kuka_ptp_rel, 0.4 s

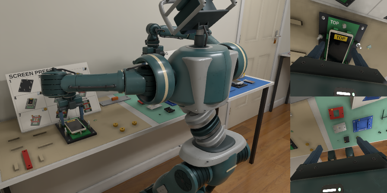R joints 107 26 -86 101 -73 98 -103, 412 -65 244, 0 0 -100, 0 -100 0, 110. L joints 97 67 -111 93 -88 75 -154, 458 402 46, 0 0 -100, 0 -100 0, 84. Torso joints 346. Base. Camera -566 660 564, 77 -52 -37, -57 -82 -2

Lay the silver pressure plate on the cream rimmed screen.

R: PTP_REL {A1 0.01, A2 -0.05, A3 0.01, A4 -0.18, A5 0.03, A6 0.06, A7 -0.12}
L: PTP_REL {A1 4.96, A2 -3.47, A3 2.31, A4 -3.88, A5 3.40, A6 6.81, A7 11.59}
L: GRIP(46.3)
